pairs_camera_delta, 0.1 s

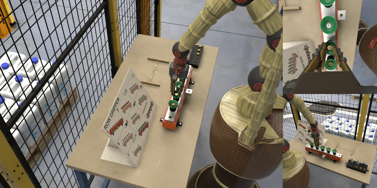R 191 -17 1618, 2 69 72, 95 21 -23, 26. Base. Camera 2136, -2 -69 -72

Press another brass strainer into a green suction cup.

position x=+0 y=+0 z=+0 rotation rx=+0.0 ry=+0.0 rz=+0.1 grip=+1
